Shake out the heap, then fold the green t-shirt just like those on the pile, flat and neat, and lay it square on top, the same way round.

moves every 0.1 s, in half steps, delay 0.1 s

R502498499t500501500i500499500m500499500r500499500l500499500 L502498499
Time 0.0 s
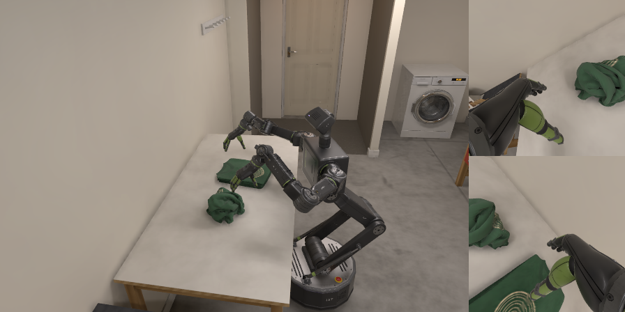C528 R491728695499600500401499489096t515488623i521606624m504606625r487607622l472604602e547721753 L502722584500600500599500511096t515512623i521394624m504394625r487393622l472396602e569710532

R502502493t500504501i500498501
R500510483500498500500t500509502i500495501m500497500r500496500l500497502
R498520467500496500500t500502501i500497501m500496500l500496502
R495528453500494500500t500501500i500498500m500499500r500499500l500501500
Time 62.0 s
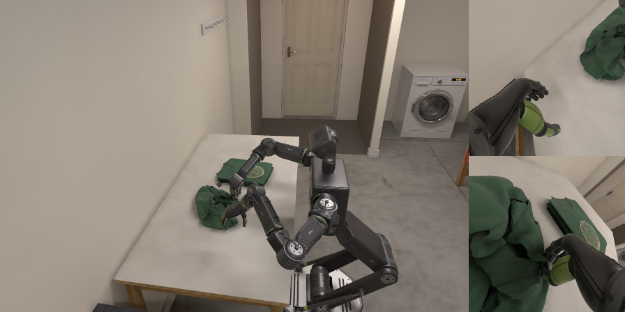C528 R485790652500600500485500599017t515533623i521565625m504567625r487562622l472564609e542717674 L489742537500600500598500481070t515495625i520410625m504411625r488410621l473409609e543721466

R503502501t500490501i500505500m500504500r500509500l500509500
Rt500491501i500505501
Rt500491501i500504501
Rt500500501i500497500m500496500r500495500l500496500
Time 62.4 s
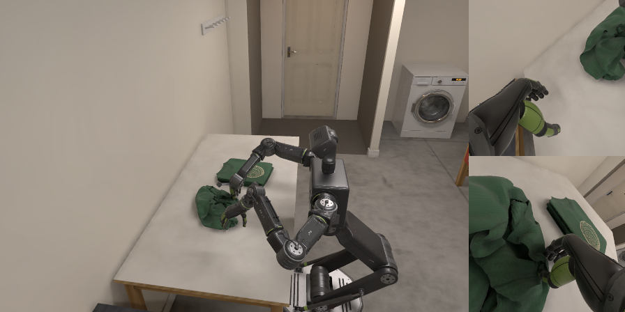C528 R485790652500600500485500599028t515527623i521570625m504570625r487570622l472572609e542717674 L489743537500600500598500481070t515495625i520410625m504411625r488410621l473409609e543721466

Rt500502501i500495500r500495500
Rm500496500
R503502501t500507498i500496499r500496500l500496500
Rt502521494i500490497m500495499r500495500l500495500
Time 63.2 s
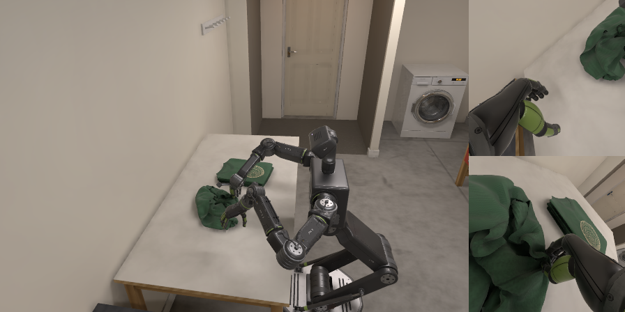C528 R485791651501600500485500599000t516545619i521559623m504560622r487562622l472564609e542717674 L489743537500600500598500481070t515495625i520410625m504411625r488410621l473409609e543721466

R503500501t503518491i500485495m500495499r500497500l500497500
R503502501m500495499r500497500l500497500
Rt502514493i499486495r500497500l500497500
Rt501511496i499488497m500497500r500497500l500497500
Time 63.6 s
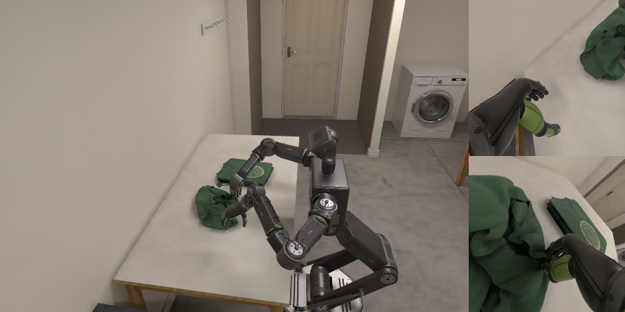C528 R485791651500600500485500599000t517547619i522559624m504556623r487558622l472559609e542717674 L489742537500600500598500481070t515495625i520410625m504411625r488410621l473409609e543721466

Rt500507497i499490497m500499500
Rt501510496i499488496m501498499r500498500l500498500
R503504501498500501500t503520490i499482493m501494498r500498500
Rt503522489i499481493
R503502501t503522488
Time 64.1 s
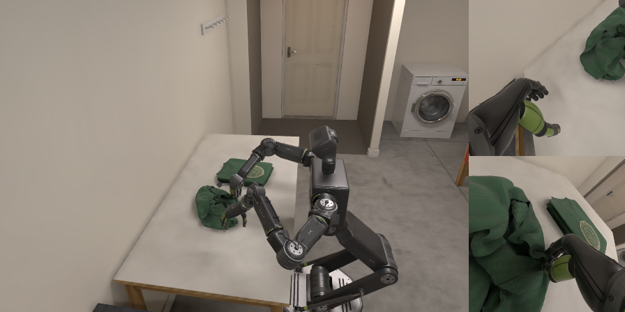C528 R485790651500600500485500599000t516546620i521559625m504556623r487554622l472556609e542717674 L489742537500600500598500481070t515495625i520410625m504411625r488410621l473409609e543721466

Rt502523488i498480492m500494497r500499500l500499500
Rm500493497r500498500l500498500
Rt502523487i497480492
Rt502523487
Ri497479491m501493497l500499500
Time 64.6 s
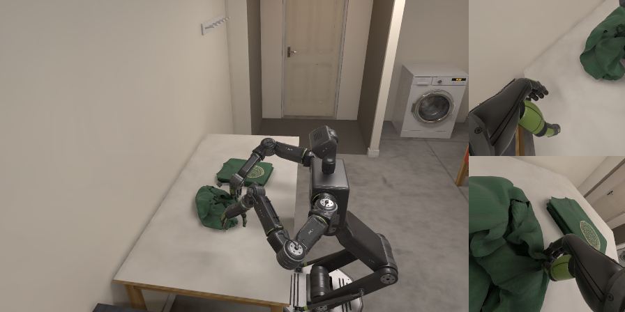C528 R485790651500600500485500599000t517547621i522559625m504554624r487552622l472555609e542717674 L489742537500600500598500481070t515495625i520410625m504411625r488410621l473409609e543721466

hold
hold
Rt504524487
hold
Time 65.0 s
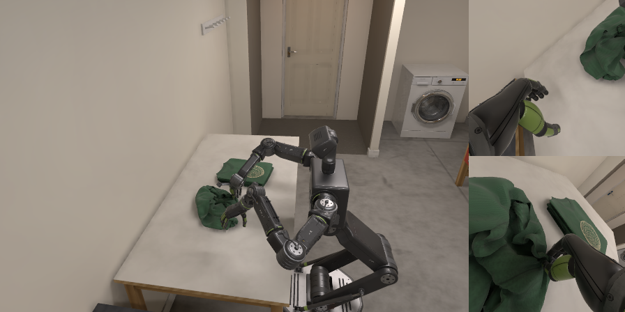C528 R485790651500600500485500599000t516547621i516560625m504554624r487552622l472554609e542717674 L489742537500600500598500481070t515495625i520410625m504411625r488410621l473409609e543721466

hold
hold
Rr500499500
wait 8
R503490501 L501494502502500499500
R501476497500498500500 L499492503504500500500
R500454494500494500500i503477491 L498488501510498503500
R501438491500492500500l500499500 L499486498511498502500
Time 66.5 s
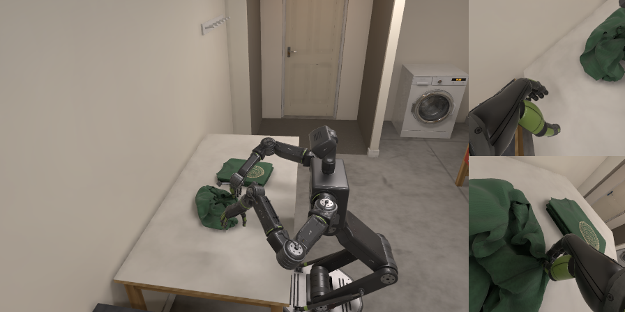C528 R485788651500600500484500599000t516547621i517560626m504554624r487551622l472554609e542716674 L489742538500600502598501480070t515495625i520410625m504411625r488410621l473409609e543721466

R500424489500492500500 L499482496514500503500
R499416487500490500500m500493496 L497480499516498502500
R499412485503486501500 L497478499518498502500
R498414484508484503500t503525486 L497478499519498504500
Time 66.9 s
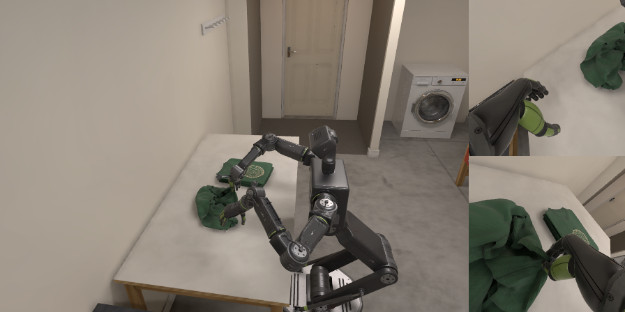C528 R484773648500600500478500597000t517547621i518560626m504554624r487551622l472553609e544707674 L488739537498599512598504482070t515495625i520410625m504411625r488410621l473409609e546722464

R497416482511482506500m501493497 L497478499519498505500
R498414479511478506500e516436481 L499478498520498503500
R498414479512478508500i501476490e520432479 L499478498520498503500
R498414479512478508500r500499500e519446482 L499476498520498503500
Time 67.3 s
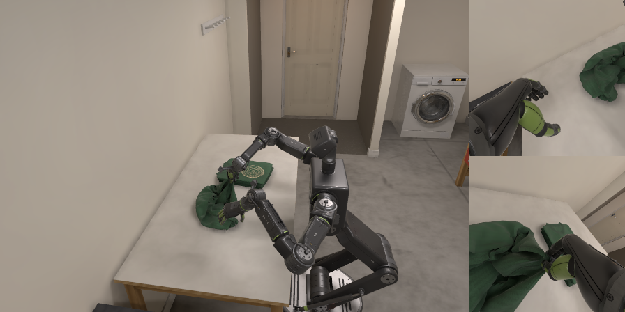C528 R483754644496600507464492593000t517547621i518560626m504553624r487551622l472553609e546696672 L487734537495596527598509484070t515495625i520410625m504411625r488410621l473409609e551722461

R497416480512478508500l500499500e518458485 L497476499520498503500
R496414478512478508500i493479491m500494497 L496476501520498503500
R498416477512478508500r500499500 L498476501520498503500
R498416479512478508500i494479491 L499476498519498505500
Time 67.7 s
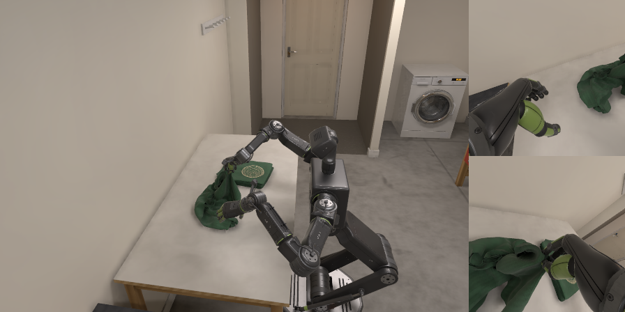C528 R481736639488598515450481584000t517549620i526557626m504551623r487550622l472552609e551685668 L485729537493591541598513487070t515495625i520410625m504411625r488410621l473409609e555723459

R498414479512478508500t503523487i502474490 L500476500519498505500
R499414481512478508500i502474489 L500476500520498503500
R499414481510478509500t501524486l501499500 L498476501520498503500
R500416483510478509500 L498476501520498503500
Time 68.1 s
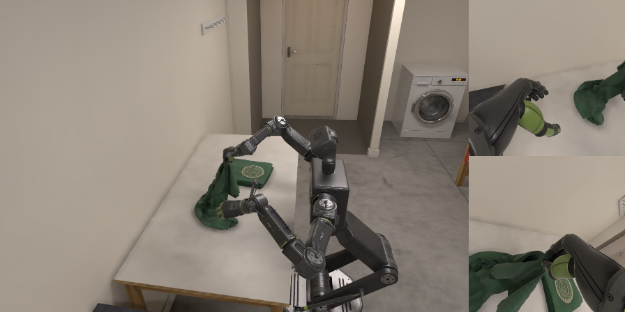C528 R480717635479595521438470573000t518549621i518561627m504550623r487549622l472552609e555677666 L485724537490583554598518491070t515495625i520410625m504411625r488410621l473409609e559724457

R502416484512478508500 L501476502520500503500
R503416486512478508500 L500478500520498503500
R506414489511480511500 L500480500520498503500
R507414491509482512500 L501480504521498505500
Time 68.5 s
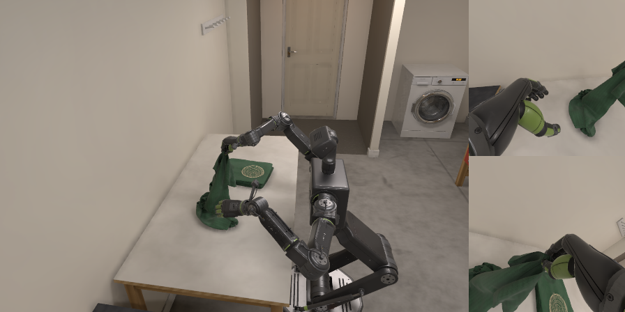C528 R479699631469592525429460558000t518550621i520561627m504549623r487549622l473551609e560671664 L484719537488574567598521495070t515495625i520410625m504411625r488410621l473409609e562724455

R507414491508486514500 L501480504521498505500
R507414491506488517500 L500480504520498503500
R507414491506488517500 L500482504520498503500
R505414492506488517500 L500482506520498503500
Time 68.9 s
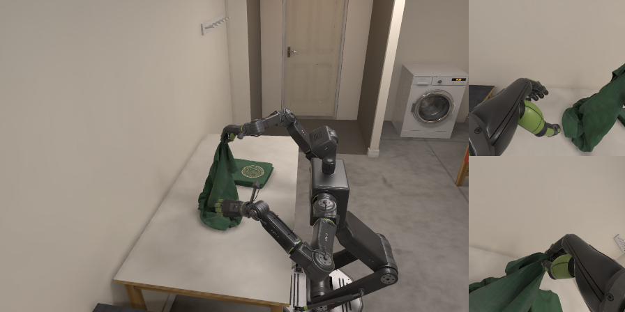C528 R480680629457586526428450547000t518549621i520561627m504549623r487549622l473551609e565666663 L483715538485562577597523500070t515495625i520410625m504411625r488410621l473409609e566724454

R506414493506490517500 L501480508520498503500
R508414493506490517500 L499480509521498505500
R508416493506488517500 L499482509521498505500
R506414493506488517500 L502482510520498503500
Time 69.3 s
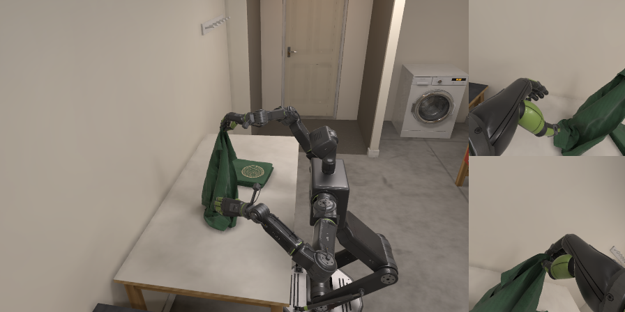C528 R480661627445579527431439538000t518549621i520560627m504549623r487549622l473551609e570663661 L483710540482548586597525505070t515495625i520410625m504411625r488410621l473409609e568724454

R506412493506488517500 L501482513520498503500
R506414493506488517500 L501482513521498505500
R505416496506488517500 L500482511521498505500
R505414496507488519500 L499482513520498503500
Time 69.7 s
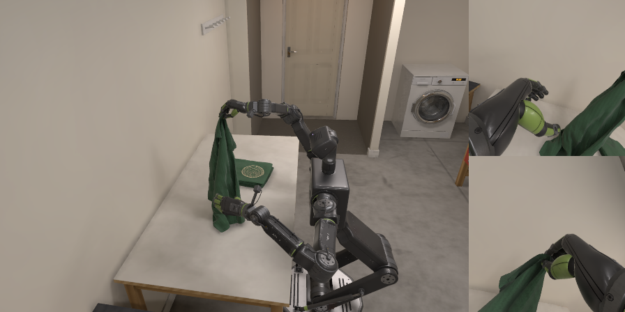C528 R480642625434570525436429529000t518549621i520560627m504549623r487549622l473551609e572660658 L482706542480534592596527511070t515495625i520410625m504411625r488410621l473409609e569724453

R507414495507488519500 L499484515520498503500
R507414497506488517500 L499484515520498503500
R506414500506488517500m501496498 L499484515520498503500
R504416499506488517500 L499484515520498503500
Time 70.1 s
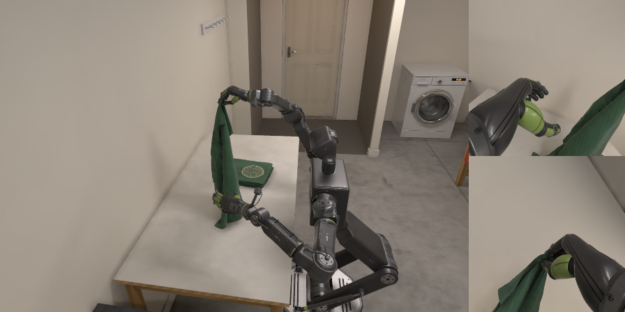C528 R481623623423560522443420519000t518549621i520560627m504549623r487549622l473551609e574658654 L481703544478518596595527517070t515495625i520410625m504411625r488410621l473409609e568725454

R504424499504490516500 L499486515519498504500
R504434500505492513500 L501486513517498504500
R504448500504492511500 L502488510513498501500
R505464502504494509500 L503490507509500501500
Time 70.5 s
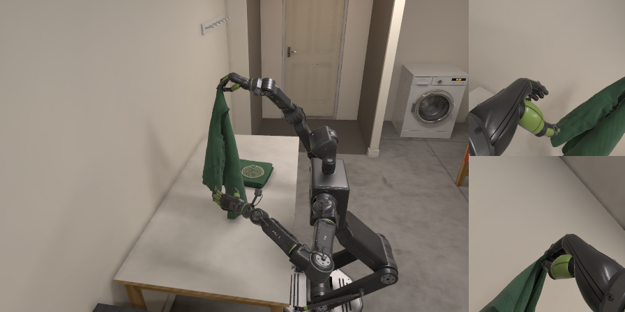C528 R481606623416551519451414511000t518549621i520560627m504549623r487549622l473551609e574657647 L481699547477504597594526521070t515495625i520410625m504411625r488410621l473409609e566726454

R503480503
L503496503503500501500
hold
hold
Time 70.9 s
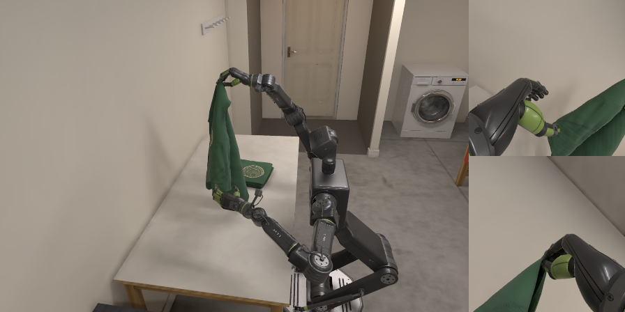C528 R481601623414547518454412509000t518549621i520560627m504549623r487549622l473551609e574656645 L481698548477500597594526523070t515495625i520410625m504411625r488410621l473409609e565727455

hold
hold
R506498504
R506500504
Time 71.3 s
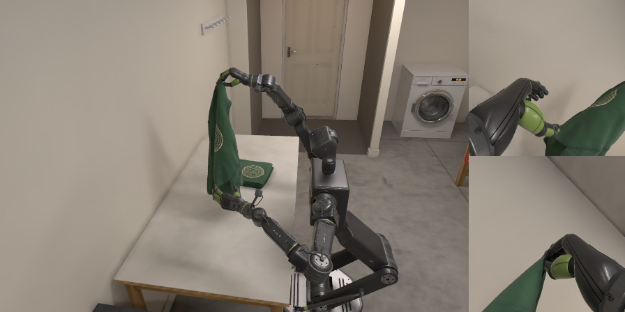C528 R481601622414547518454412509000t518549621i520560627m504549623r487549622l473551609e574656645 L481698548477500597594526523070t515495625i520410625m504411625r488410621l473409609e565727455

hold
hold
hold
hold
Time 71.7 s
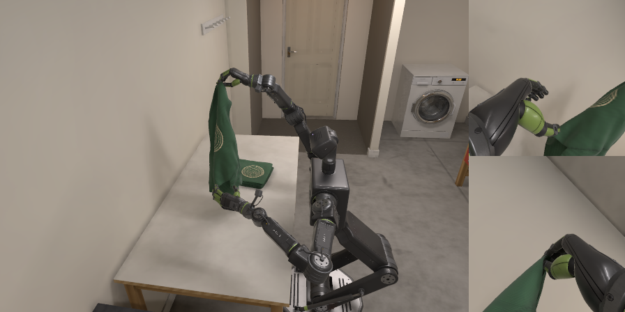C528 R481601623414547518454412509000t518549621i520560627m504549623r487549622l473551609e574656646 L481698548477500597594526523070t515495625i520410625m504411625r488410621l473409609e565727455

hold
hold
hold
hold
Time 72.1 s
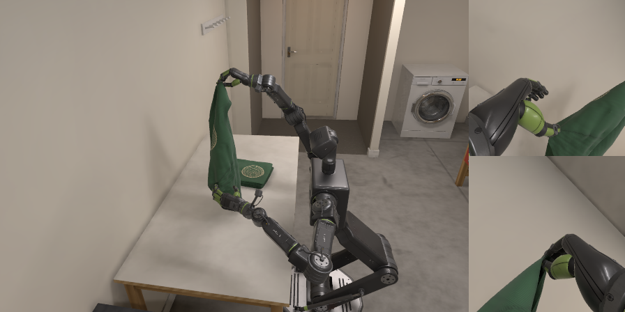C528 R481601623414547518454412509000t518549621i520560627m504549623r487549622l473551609e574656646 L481698548477500597594526523070t515495625i520410625m504411625r488410621l473409609e565727455

hold
hold
hold
hold
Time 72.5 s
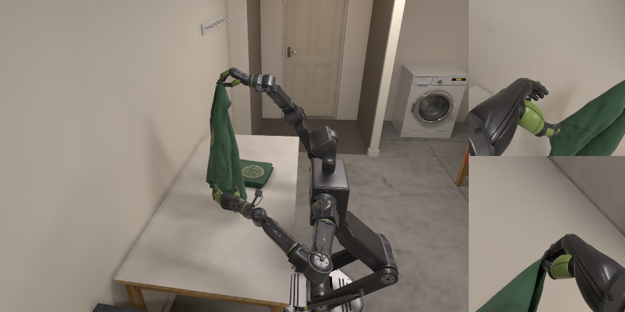C528 R481601623414547518454412509000t518549621i520560627m504549623r487549622l473551609e574656646 L481698548477500597594526523070t515495625i520410625m504411625r488410621l473409609e565727455

hold
hold
hold
hold
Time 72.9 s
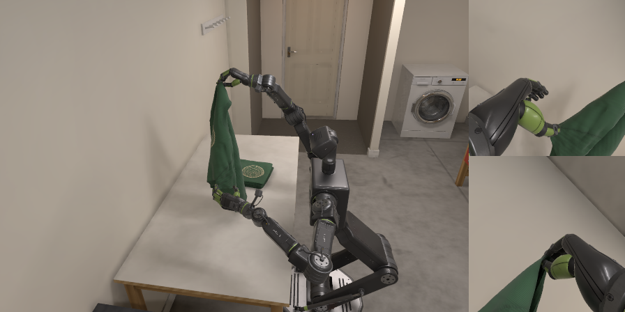C528 R481601623414547518454412509000t518549621i520560627m504549623r487549622l473551609e574656646 L481698548477500597594526523070t515495625i520410625m504411625r488410621l473409609e565727455

hold
hold
hold
hold
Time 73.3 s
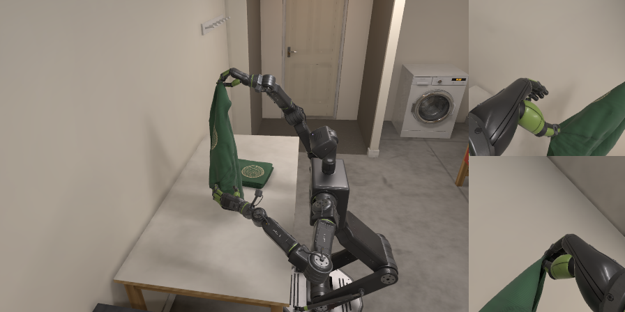C528 R481601623414547518454412509000t518549621i520560627m504549623r487549622l473551609e574656646 L481698548477500597594526523070t515495625i520410625m504411625r488410621l473409609e565727455

hold
hold
hold
hold
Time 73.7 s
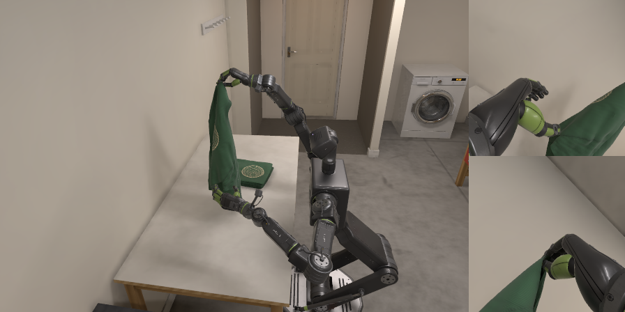C528 R481601623414547518454412509000t518549621i520560627m504549623r487549622l473551609e574656646 L481698548477500597594526523070t515495625i520410625m504411625r488410621l473409609e565727455

hold
hold
hold
hold
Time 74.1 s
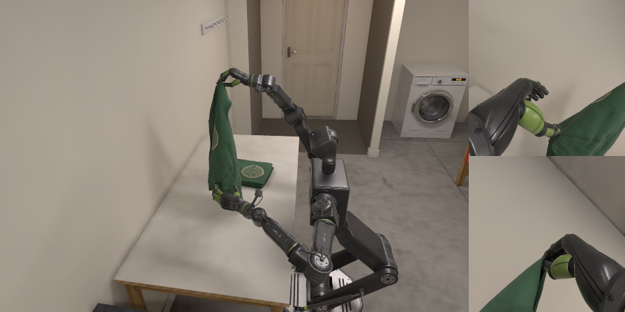C528 R481601623414547518454412509000t518549621i520560627m504549623r487549622l473551609e574656646 L481698548477500597594526523070t515495625i520410625m504411625r488410621l473409609e565727455

hold
hold
hold
hold
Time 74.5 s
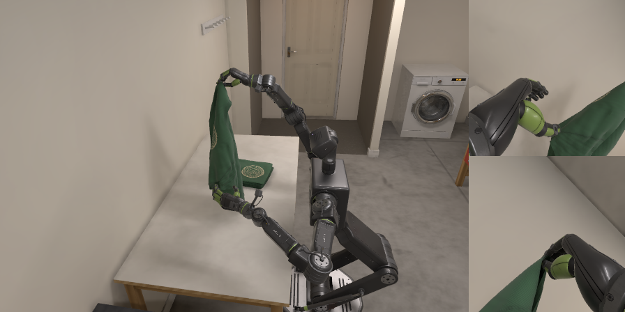C528 R481601623414547518454412509000t518549621i520560627m504549623r487549622l473551609e574656646 L481698548477500597594526523070t515495625i520410625m504411625r488410621l473409609e565727455

hold
hold
hold
hold
